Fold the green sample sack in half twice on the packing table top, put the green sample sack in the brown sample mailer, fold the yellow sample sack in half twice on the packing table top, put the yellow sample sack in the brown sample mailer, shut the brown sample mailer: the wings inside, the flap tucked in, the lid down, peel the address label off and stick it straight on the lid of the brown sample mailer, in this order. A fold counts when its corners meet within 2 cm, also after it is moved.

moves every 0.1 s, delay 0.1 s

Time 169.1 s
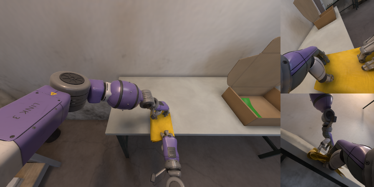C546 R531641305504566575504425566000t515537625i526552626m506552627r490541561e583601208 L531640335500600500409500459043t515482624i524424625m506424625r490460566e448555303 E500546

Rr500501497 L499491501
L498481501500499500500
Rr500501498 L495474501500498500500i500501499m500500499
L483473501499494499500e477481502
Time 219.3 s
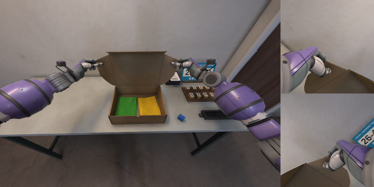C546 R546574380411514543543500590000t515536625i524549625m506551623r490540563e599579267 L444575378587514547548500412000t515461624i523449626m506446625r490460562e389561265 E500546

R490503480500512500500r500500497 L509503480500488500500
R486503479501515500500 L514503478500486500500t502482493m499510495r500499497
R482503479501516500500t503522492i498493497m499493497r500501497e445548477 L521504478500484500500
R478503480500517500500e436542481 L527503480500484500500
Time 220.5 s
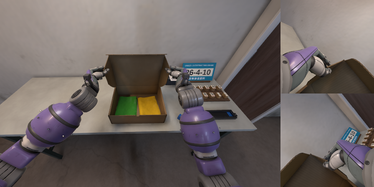C546 R536576367439514578579499561000t516538624i524553626m507553624r490543556e559608250 L454576365556514581582500443000t516461624i525446626m506446624r490458556e403589256 E500546

R494501502t500504499i499498500m500498500e513497503 L506500501t500496499i499503499m500502499r500499500
R497501502500495500500t500499500i500501500m500501500 L502500502500505500500t500501500i500499500m500499500r500501500
R501501503t500498500i500501500m500501500 L498500504500506500500t500501500i500499500r500501500
R504501503499496500500t500498499i500501500m500502499 L494500504500506500500t500502500i500499500m500498500
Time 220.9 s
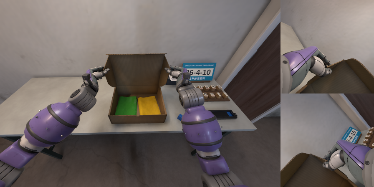C546 R536576367437513577577499563003t517536625i524555627m507555625r490543556e562608251 L454576365559514580581500441003t516462624i525444627m506444625r490458556e402588255 E500546

R506500503499496500500t500498500i500505501m500502500 L492500504t500502500i500499500m500498500
R508500503500496500500t499494500i499507500m500506500r500499502 L491499504500504500500t499507500i501491500m500493500r500500502
R509500502t499489500i499515497m500512500r500499505 L490499503t499512500i499490497m500486500r500501505
R510500500t499485500i500520496m500513500r500499505 L488499501t499517500i498482498m500480499r500501505
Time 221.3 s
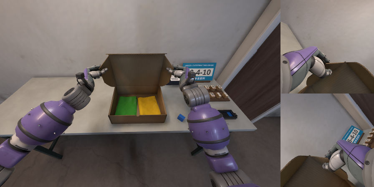C546 R539576368434514574575500567012t516532625i523559628m507559625r490542557e568606252 L451576366563514576577500436013t516467624i526439627m506439625r490458557e399585254 E500546

R512500498500501500500t499485500i500524495m500520500r500499506 L486500498t500514500i498485499m500479499r500501506
R517501493500504500500t500492500i500512500m499516500r500499505 L482501494500496500500i499491500m500492500r500501505
R522501490500507500500i500501502m500507501r500499504 L478501491500492500500i500498500m500501501e500507485
R527501491500510500500m500498501 L474501491500490500500t500501500r500500502e502509485
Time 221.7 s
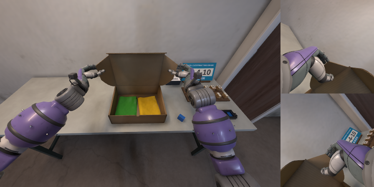C546 R545576366437514576577500564048t515518624i523581624m506581625r490541564e571605250 L444576365560514578579500439046t515482624i523423625m506419624r490460564e395583251 E500546

R530500496500512500500 L470501496500489500500r500500501e501506489
R530500505500513500500m500497500r500500501 L469500505500487500500e504505499
R528499513500513500500e487500511 L471500513500487500500e508505507
R520500517500510500500e493498515 L481499516500490500500e509505512
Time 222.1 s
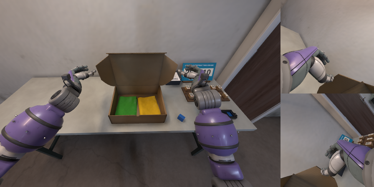C546 R558576366450514586586500550044t515518624i523577626m506577626r490540566e568607247 L431576365546514587588500453044t515483624i524423625m506423625r490460566e396586247 E500546

R512500515500507500500e494497514 L488499514500493500500e509504512
R505500508500504500500e495499508 L495500508500496500500e506503507
hold
hold
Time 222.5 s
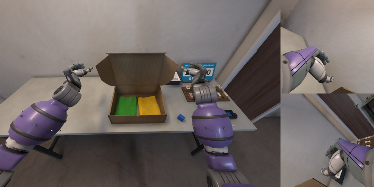C546 R563576371458514590591500542044t515518624i523577626m506577626r490540566e565606252 L426576370539514591592500461044t515483624i524423625m506423625r490460566e399587251 E500546

hold
R497500504 L505500502
R493500506 L509500503
R489500505e498499505 L513501503
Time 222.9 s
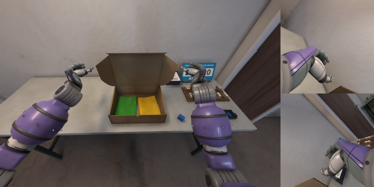C546 R562576372458514590591500542044t515518624i523577626m506577626r490540566e565606253 L427576370539514591592500461044t515483624i524423625m506423625r490460566e400588252 E500546

R486500502e502498503 L516501500
R485501496499499500500e500500499 L518501495
R484501492499498500500e497503495 L517501492499501500500
R483502491498496501500e501502494 L516502492498504499500
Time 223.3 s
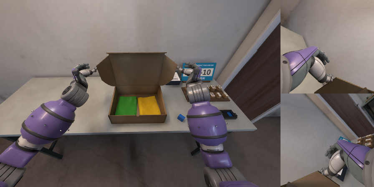C546 R556576372458514589590500543043t516519624i523577626m506577626r490540566e564606254 L434576369539514591592500461043t515481624i524423625m506423625r490460566e404590254 E500546

R484502493497493501500t499498500e508499497 L516502494497508498500
R485502497494489501500e514496501 L515502498495511498500t499502500
R487502500493486502500t499497500 L514502501493514498500
R488500503492484503500t499496500 L511500503492515498500t499503500
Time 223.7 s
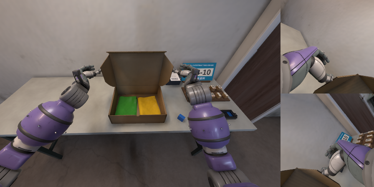C546 R550577369447519583585505553042t515519624i523577626m506577626r490540566e567606253 L441577367550518585587495450042t515481624i524424625m506423625r490460566e402589253 E500546

R490501504492484502500 L510501504491516498500t499504501
R491501505491483502500 L509501505491517498500
R492502505491483502500 L508502505492517497500t500504501
R492501506491483502500t501496501 L507502506492517497500
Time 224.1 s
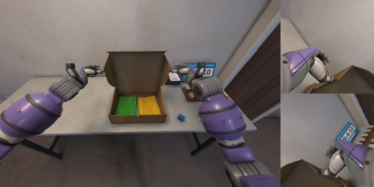C546 R545578370429526565569515570043t514518624i523577626m506576626r490540566e579599257 L445578369569526568572485432044t514482625i524424625m506423625r490460566e394579256 E500546

R493501506492484503500 L507502506491516498500
R493501506492484503500 L506501506491516498500
R493501506492484502500 L507501506492516497500e492467516
R493499507492483502500 L506499507492516497500e497471518
